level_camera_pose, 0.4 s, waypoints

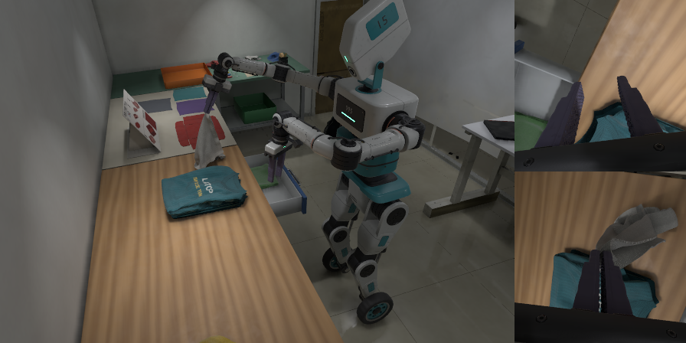R -277 694 1594, -43 90 -7, 84 43 32, 4. L 36 819 1186, -13 99 1, -60 -7 -79, 46. Base. Camera 1822, -2 56 83, 100 4 0
R431673649457590493584543532004 L509705546487599501440493421046 B500500500

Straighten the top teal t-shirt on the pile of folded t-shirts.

R429658649450586494581550532006
